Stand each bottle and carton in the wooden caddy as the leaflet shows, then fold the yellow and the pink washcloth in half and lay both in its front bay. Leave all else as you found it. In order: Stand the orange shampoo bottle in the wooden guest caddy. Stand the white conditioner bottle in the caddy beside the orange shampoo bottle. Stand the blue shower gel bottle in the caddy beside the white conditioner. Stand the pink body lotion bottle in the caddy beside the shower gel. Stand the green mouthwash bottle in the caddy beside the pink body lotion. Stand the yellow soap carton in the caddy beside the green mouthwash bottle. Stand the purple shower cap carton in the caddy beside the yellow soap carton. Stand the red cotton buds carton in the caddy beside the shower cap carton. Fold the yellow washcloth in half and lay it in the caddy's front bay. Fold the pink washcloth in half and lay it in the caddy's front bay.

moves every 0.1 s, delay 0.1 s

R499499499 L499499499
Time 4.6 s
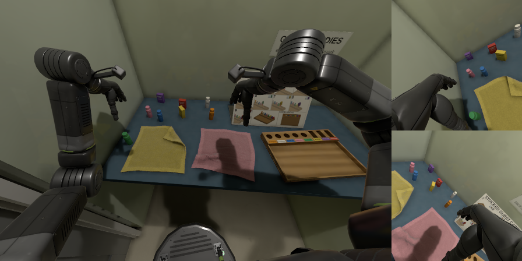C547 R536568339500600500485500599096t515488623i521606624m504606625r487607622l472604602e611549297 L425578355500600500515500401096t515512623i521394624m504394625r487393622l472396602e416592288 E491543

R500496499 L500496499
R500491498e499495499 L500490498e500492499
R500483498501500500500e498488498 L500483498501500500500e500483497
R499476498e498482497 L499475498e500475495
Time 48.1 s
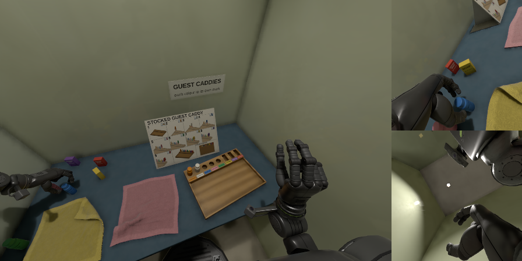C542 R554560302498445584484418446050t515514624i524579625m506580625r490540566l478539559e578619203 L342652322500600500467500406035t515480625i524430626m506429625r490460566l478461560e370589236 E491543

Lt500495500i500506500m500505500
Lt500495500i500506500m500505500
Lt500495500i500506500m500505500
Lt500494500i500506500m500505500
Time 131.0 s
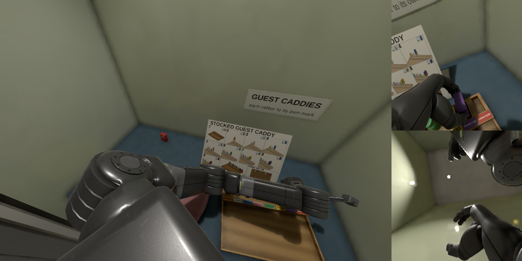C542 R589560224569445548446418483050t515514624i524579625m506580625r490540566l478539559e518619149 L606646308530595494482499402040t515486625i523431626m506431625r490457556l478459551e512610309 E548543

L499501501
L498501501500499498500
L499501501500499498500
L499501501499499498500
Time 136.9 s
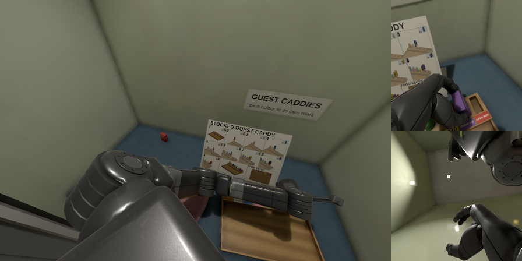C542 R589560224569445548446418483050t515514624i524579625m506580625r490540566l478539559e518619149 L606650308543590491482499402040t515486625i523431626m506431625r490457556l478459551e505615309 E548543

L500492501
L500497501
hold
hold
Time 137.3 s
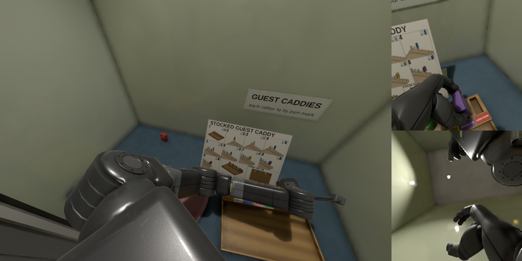C542 R589560224569445548446418483050t515514624i524579625m506580625r490540566l478539559e518619149 L606648308543590491482499402040t515486625i523431626m506431625r490457556l478459551e505615310 E548543

hold
L500498501500500503500
L501497500501500506500
L502496500502500508500
L502497500502500509500
L501497500502500509500e514489500
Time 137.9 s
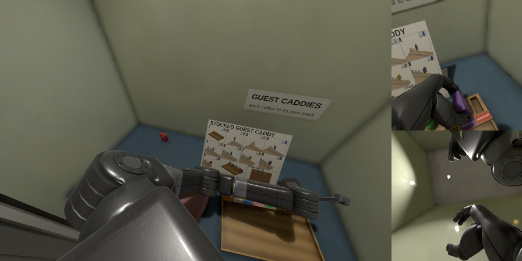C542 R589560224569445548446418483050t515514624i524579625m506580625r490540566l478539559e518619149 L606647308537593492482499402040t515486625i523431626m506431625r490457556l478459551e508613309 E548543

L501496500502500509500
L501496500502500508500e514486504
L501496500501500507500e513487503
L500498501501500505500e508491503
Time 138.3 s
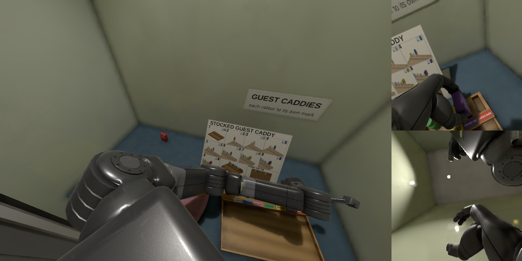C542 R589560224569445548446418483050t515514624i524579625m506580625r490540566l478539559e518619149 L606646307527596495482500402040t515486625i523431626m506431625r490457556l478459551e514609309 E548543

hold
hold
hold
hold
L500499502
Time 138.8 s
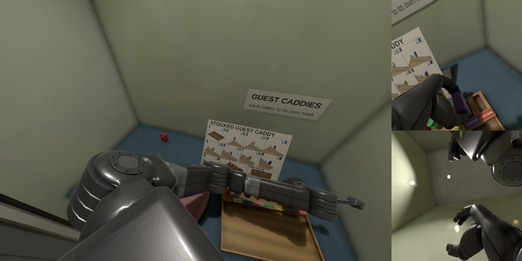C542 R589560224569445548446418483050t515514624i524579625m506580625r490540566l478539559e518619149 L606646307522597496482500402040t515486625i523431626m506431625r490457556l478459551e516607309 E548543

L500499503 B499499500
L499499504 B498498500
L499500505 B498497500
L499500505 B497496500
L499500507 B497495499
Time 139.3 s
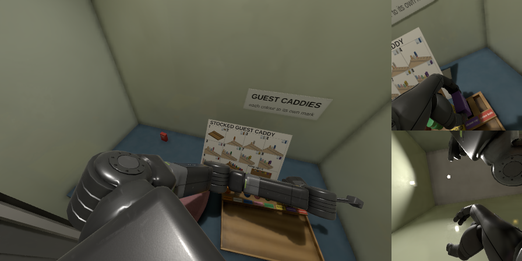C542 R589560224569445548446418483050t515514624i524579625m506580625r490540566l478539559e518619149 L606646308522597496482500402040t515486625i523431626m506431625r490457556l478459551e515607310 E548543

L498499509 B496495499
L498499509 B496494499
L498499511 B495493500
L499499511 B494492500
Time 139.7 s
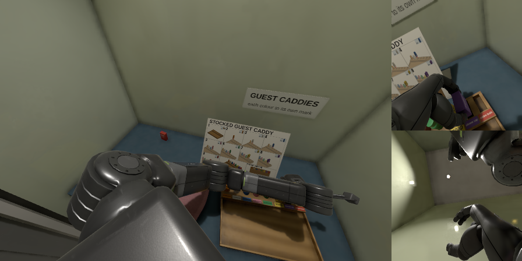C542 R589560224569445548446418483050t515514624i524579625m506580625r490540566l478539559e518619149 L606646311522597496482500402040t515486625i523431626m506431625r490457556l478459551e514607311 E548543

L499499512 B493492499
L498500513 B493492499
L497500514 B493491499
L497500516 B492490499
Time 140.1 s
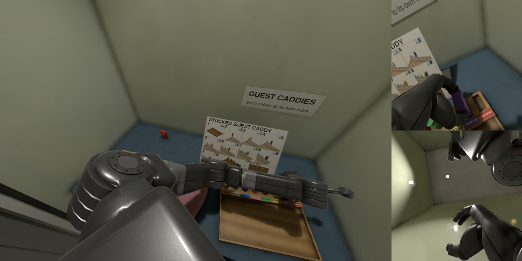C542 R589560224569445548446418483050t515514624i524579625m506580625r490540566l478539559e518619149 L605646315522597496482500402040t515486625i523431626m506431625r490457556l478459551e513606313 E548543

L498499516 B492489499
L498499517 B491489499
L498499517500499500500 B491488499
L497500518 B491488499
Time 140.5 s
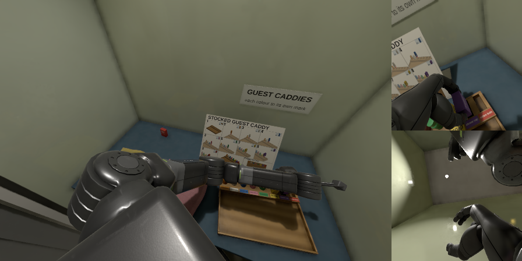C542 R589560224569445548446418483050t515514624i524579625m506580625r490540566l478539559e518619149 L605646321522597496482500402040t515486625i523431626m506431625r490457556l478459551e512606316 E548543

L497499518 B491487499
L498500520e495495511 B490487499
L498499520 B489487499
L497499520 B489487499
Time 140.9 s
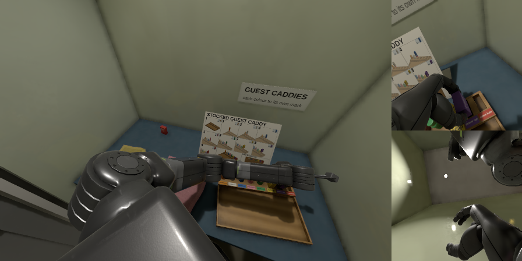C542 R589560224569445548446417483050t515514624i524579625m506580625r490540566l478539559e518619148 L604646328522597496483500401040t515486625i523431626m506431625r490457556l478459551e510604319 E548543

L496500521 B489486499
L497500521 B490486499
L497500521 B489485499
L498499521 B489485498
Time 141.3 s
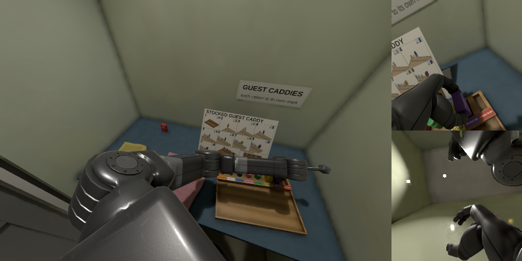C542 R589559224569445548446418483050t515514624i524579625m506580625r490540566l478539559e519619149 L603646335522597496483500401040t515486625i523431626m506431625r490457556l478459551e509603322 E548543

L497499521 B489486498
L497498521 B489486499
L496500522500499500500 B489486499
L496500521 B489486499
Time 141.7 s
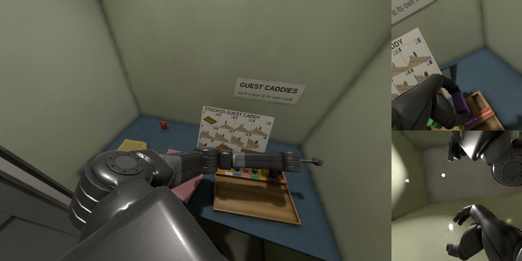C542 R589560224569445548446418483050t515514624i524579625m506580625r490540566l478539559e518619149 L602646343522597496483500401040t515486625i523431626m506431625r490457556l478459551e507602324 E548543

L498500520 B489486499
L497499521 B489486499
L497499520 B490486499
L497499520 B490487499
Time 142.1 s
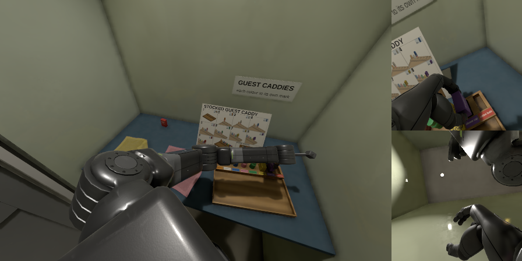C542 R589560224569445548446418483050t515514624i524579625m506580625r490540566l478539559e518619149 L601646351522597496484500401040t515486625i523431626m506431625r490457556l478459551e507601326 E548543

L497500519 B490487499
L497500519 B490487498
L497499518 B491487499
L498499517e499493506 B491488499
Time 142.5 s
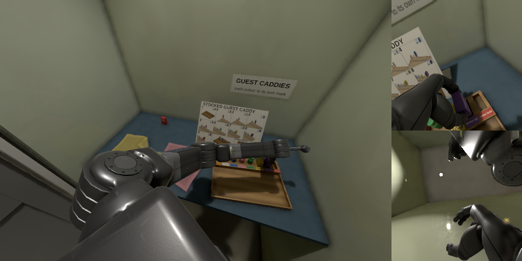C542 R589560224569445548446418483050t515514624i524579625m506580625r490540566l478539559e518619149 L600646358522597496484500401040t515486625i523431626m506431625r490457556l478459551e506600328 E548543

L498499516 B491489499
L497500516500499500500 B492490499
L497500515 B492490499
L498500515 B493490499
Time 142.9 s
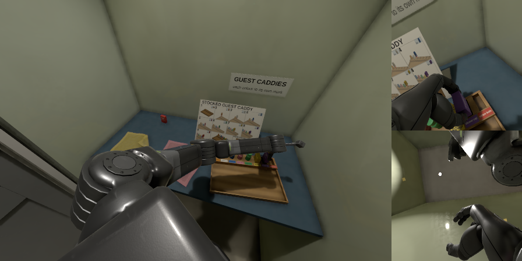C542 R589560224569445548446418483050t515514624i524579625m506580625r490540566l478539559e518619149 L599646364522597496484500401040t515486625i523431626m506431625r490457556l478459551e505598330 E548543

L498499513 B493491499
L498499512 B494492500
L498500511 B494493500
L498500511 B495493499
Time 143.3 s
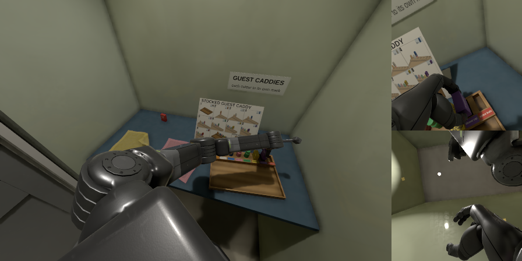C542 R589560224569445548446417483050t515514624i524579625m506580625r490540566l478539559e518619149 L598646369522597496485500401040t515486625i523431626m506431625r490457556l478459551e505596331 E548543

L498499510 B495494499
L499499508 B496495499
L499499506 B496496500
L499500506 B497496500
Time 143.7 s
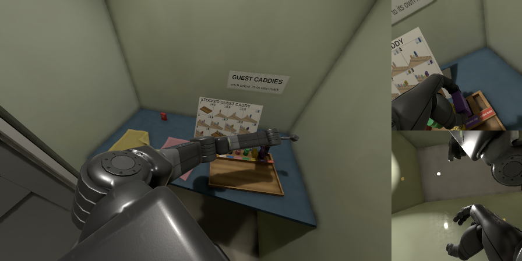C542 R589560224569445548446418483050t515514624i524579625m506580625r490540566l478539559e518619149 L598646372522597496485500401040t515486625i523431626m506431625r490457556l478459551e506596332 E548543

L499499505 B498497500
B499498500
L500500502
B499499500
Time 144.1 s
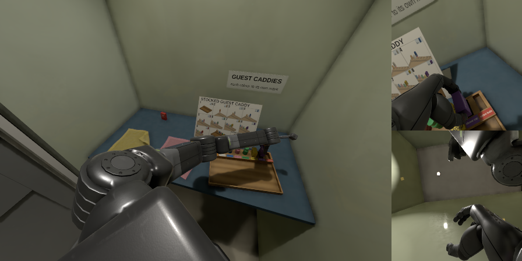C542 R589560224569445548446418483050t515514624i524579625m506580625r490540566l478539559e518619149 L598646374522597496485500401040t515486625i523431626m506431625r490457556l478459551e506595332 E548543

hold
hold
hold
hold
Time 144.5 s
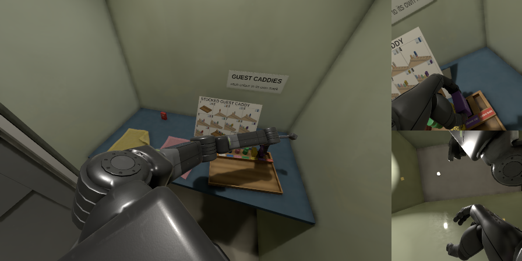C542 R589560224569445548446418483050t515514624i524579625m506580625r490540566l478539559e518619149 L598646374522597496485500401040t515486625i523431626m506431625r490457556l478459551e506595332 E548543

L500502501
L500505502
L501507502
L501506502499499499500
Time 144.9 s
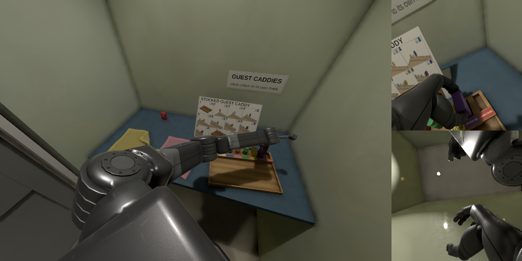C542 R589560224569445548446418483050t515514624i524579625m506580625r490540566l478539559e518619149 L598647375522597496485500401040t515486625i523431626m506431625r490457556l478459551e506595331 E548543

L501503501
L500501501
hold
hold
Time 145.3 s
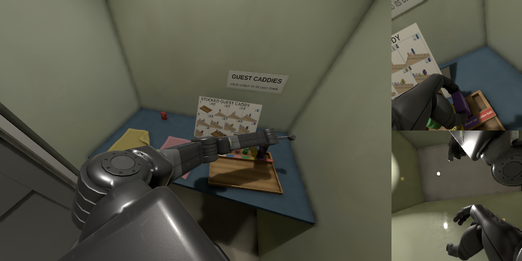C542 R589560224569445548446418483050t515514624i524579625m506580625r490540566l478539559e518619149 L598649375523597495486499401040t515486625i523431626m506431625r490457556l478459551e507595331 E548543

hold
hold
L500499499
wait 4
L500500500
L499502500500501501500
L499503500
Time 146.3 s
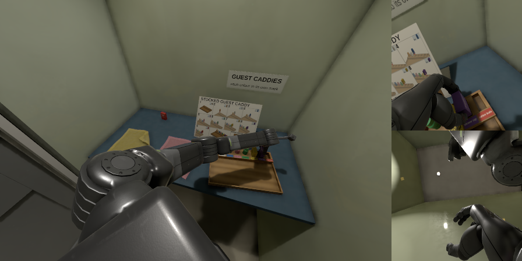C542 R589560224569445548446418483050t515514624i524579625m506580625r490540566l478539559e518619149 L598649375523597495485499401040t515486625i523431626m506431625r490457556l478459551e507595331 E548543

L499503500
L500502500
L500503500
L500504500
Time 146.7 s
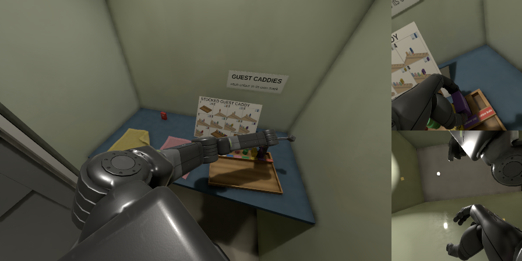C542 R589560224569445548446418483050t515514624i524579625m506580625r490540566l478539559e518619149 L598650375522597495485499401040t515486625i523431626m506431625r490457556l478459551e507596330 E548543

L499505500
L499506500
L500506500
L500506500
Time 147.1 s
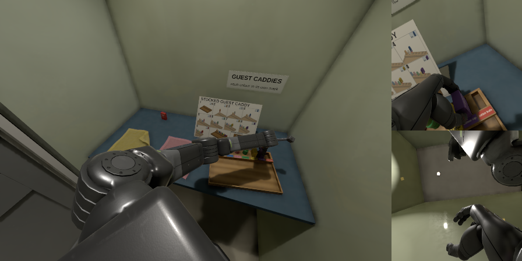C542 R589560224569445548446418483050t515514624i524579625m506580625r490540566l478539559e518619149 L598652375522597495485499401040t515486625i523431626m506432625r490457556l478459551e508596330 E548543

L500507500
L500507500
L500507500
L500506500
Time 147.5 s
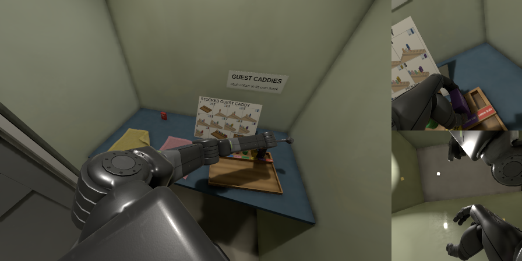C542 R589560224569445548446418483050t515514624i524579625m506580625r490540566l478539559e518619149 L598654375522597495485499401040t515486625i523431626m506432625r490457556l478459551e508596329 E548543

L500506500
L500506500
L499506500
hold
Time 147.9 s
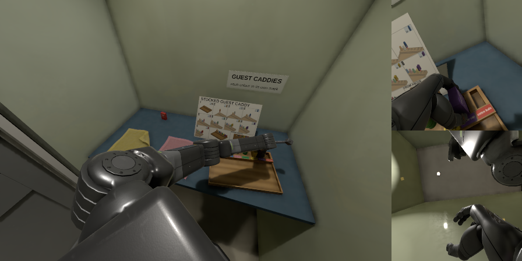C542 R589560224569445548446418483050t515514624i524579625m506580625r490540566l478539559e518619149 L598656375522597495485499401040t515486625i523431626m506432625r490457556l478459551e509597328 E548543

hold
L500500501
hold
hold
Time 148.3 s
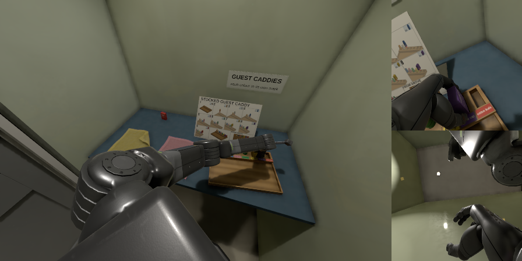C542 R589560224569445548446418483050t515514624i524579625m506580625r490540566l478539559e518619149 L598657375522597495485499401040t515486625i523431626m506432625r490457556l478459551e509597328 E548543

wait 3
L499500499t500493499i499504499m500503499
L499500498t500498500i500501500m500501500
L499500497t500501500i500499500m500499500
L499500497t500501500i500498500m500499500
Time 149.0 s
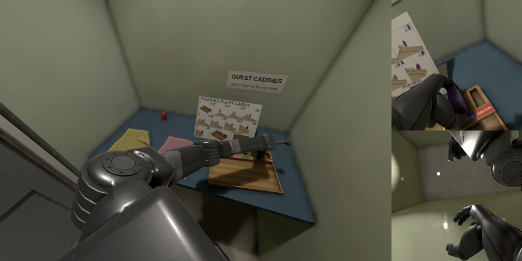C542 R589560224569445548446418483050t515514624i524579625m506580625r490540566l478539559e518619149 L598657374522597495485499401042t515487625i523430626m507431626r490457556l478459551e508597328 E548543

L499499497t500502500i500498500m500498500
Lt500503500i500498500m500498500
L500496500t500504500i500497500m500497500
L500493501t500501500
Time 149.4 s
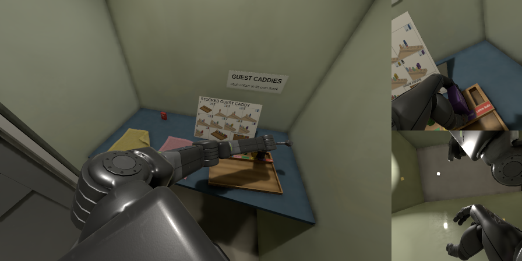C542 R589560224569445548446418483050t515514624i524579625m506580625r490540566l478539559e518619149 L598657373522597495485499401047t515490625i523428626m507428626r490457556l478459551e508598328 E548543

L500490502t500498500i500498500m500498500
L500489502t500495500i500496500m500495500r500500503l501502503
L500489502t500495500r500502506l500502505
L500489501t500496500r500501504l500501504
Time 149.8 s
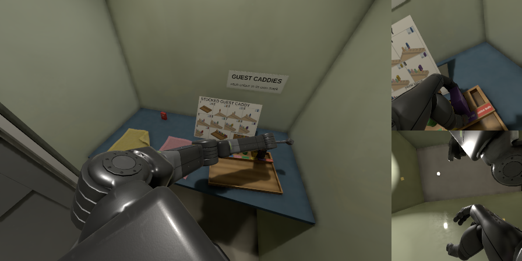C542 R589560224569445548446418483050t515514624i524579625m506580625r490540566l478539559e518619149 L598654374522597495485499401049t515489625i523425626m507425626r490457557l479459551e507597329 E548543

L500491501r500503504l500501505
L500493501r500502504
L500496501l501500503
Lr500500502
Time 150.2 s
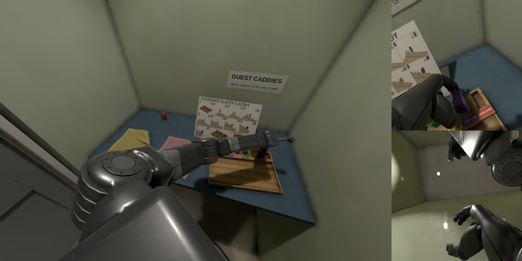C542 R589560224569445548446418483050t515514624i524579625m506580625r490540566l478539559e518619149 L598651374522597495485499401048t515485625i523422626m507422626r490460563l478461558e507596330 E548543

Lt500499500r500499502
Ll500500501
hold
Lt500494500i500506500m500506500
L500499501
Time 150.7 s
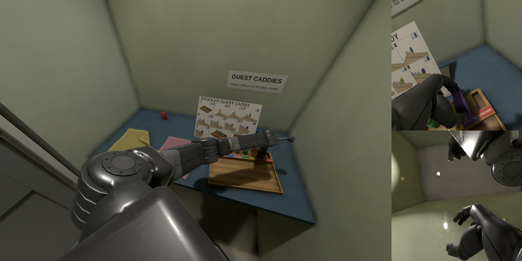C542 R589560224569445548446418483050t515514624i524579625m506580625r490540566l478539559e518619149 L598650374522597495485499401045t515484625i523423626m507423626r490460566l479461560e507596330 E548543

Lt500500499i500501500m500506500
L500500502t500495499i500502499m500501499r500500499
L500500503t501490499i500504499m500502499r500500497l500500498
L500499503t501486498i500505499m499503498l501500497
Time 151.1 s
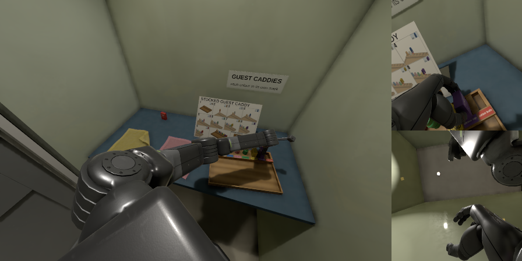C542 R589560224569445548446418483050t515514624i524579625m506580625r490540566l478539559e518619149 L598650375522597495485499401043t515483624i523425626m507426626r490460566l479461560e507596330 E548543

L500499502t501488498r500500497
L500499501i499506499m500505499r500500497l501499497
Lr500500497
Lr500500497l500500498
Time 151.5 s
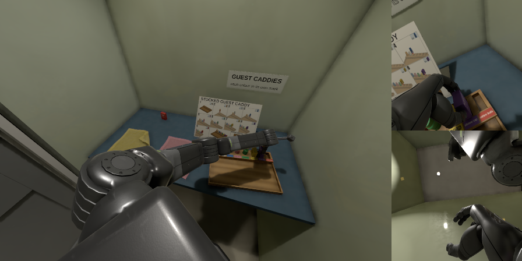C542 R589560224569445548446418483050t515514624i524579625m506580625r490540566l478539559e518619149 L598650375522597495485499401041t515482624i523425625m506425625r490460562l479460556e508596330 E548543

Lr500500497l500500498
hold
Lr500499497l500499498
hold
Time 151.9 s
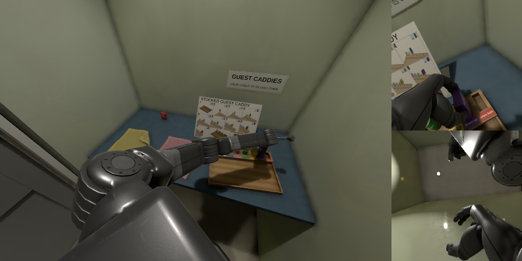C542 R589560224569445548446418483050t515514624i524579625m506580625r490540566l478539559e518619149 L598650375522597495485499401041t515482624i523425625m507426625r490460559l479460553e508596330 E548543

L500499500501500500500
L500499500502499500500r499499499l500499499
hold
hold
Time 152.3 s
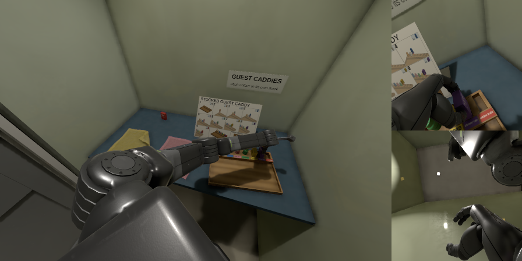C542 R589560224569445548446418483050t515514624i524579625m506580625r490540566l478539559e518619149 L598650375522597497485500401041t515482624i523425625m507426625r490458556l478459552e508596330 E548543

L500499500501500500500
L500499500502500500500t500489498r500499499l500500499
hold
L500499500502499500500
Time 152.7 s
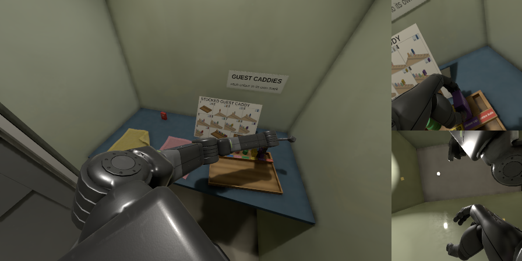C542 R589560224569445548446418483050t515514624i524579625m506580625r490540566l478539559e518619149 L598650375522598499485502401041t515482624i523425625m507426625r490458556l478458551e508596330 E548543

hold
L500499499502500500500
L500500499502500500500
hold
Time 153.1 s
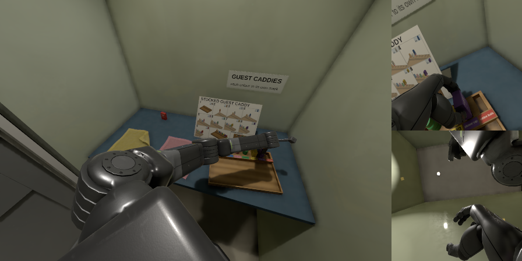C542 R589560224569445548446418483050t515514624i524579625m506580625r490540566l478539559e518619149 L598650375522598501486505401041t515482624i523425625m507425625r490457556l478458551e507596329 E548543

L500499500502499501500
hold
L500499500502500500500
hold
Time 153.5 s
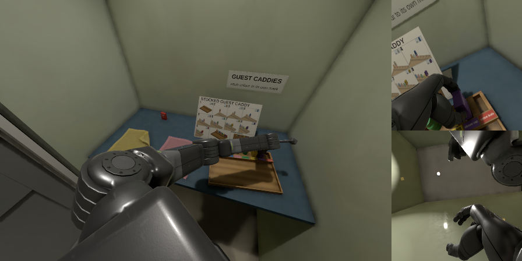C542 R589560224569445548446418483050t515514624i524579625m506580625r490540566l478539559e518619149 L598650375521598503487506401041t515482624i523425625m507425625r490457556l478458551e508596329 E548543

L499500500502500500500
hold
L500499499502499500500
L500499499
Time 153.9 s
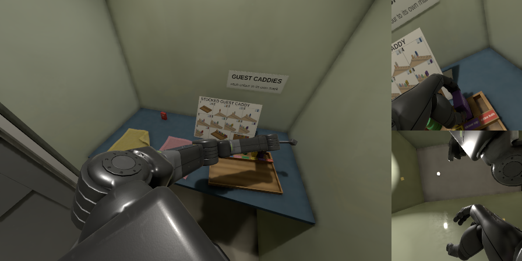C542 R589560224569445548446418483050t515514624i524579625m506580625r490540566l478539559e518619149 L598650375521598506487509401041t515482624i523425625m507425625r490457556l478458551e508597329 E548543

L500500499502500500500
L499500499
L499500499502500500500
hold
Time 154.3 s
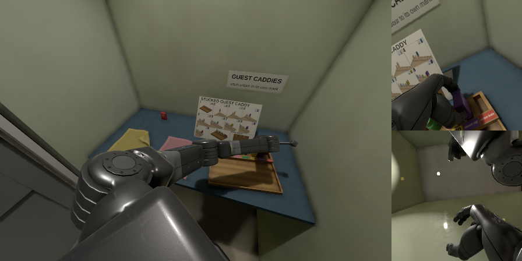C542 R589560224569445548446418483050t515514624i524579625m506580625r490540566l478539559e518619149 L598650375521597508487511401041t515482624i523425625m507425625r490457556l478458551e507597329 E548543

L500500499502500500500
hold
L500500499502500500500
L500500500502500499500
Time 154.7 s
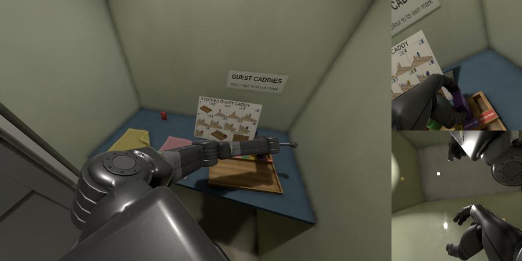C542 R589560224569445548446418483050t515514624i524579625m506580625r490540566l478539559e518619149 L598650375521597510487513402041t515482624i523425625m507425625r490457556l478458551e507598328 E548543

Lt502489498i500506499
L499500499501500499500
L499499499502500500500
L499500499
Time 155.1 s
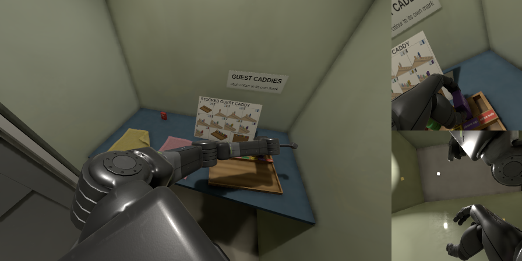C542 R589560224569445548446418483050t515514624i524579625m506580625r490540566l478539559e518619149 L598650374522597512487515402041t516482624i524425625m507426625r490457556l478458551e506599328 E548543

L500500500502500500500
hold
L500500499502500500500
L500500499
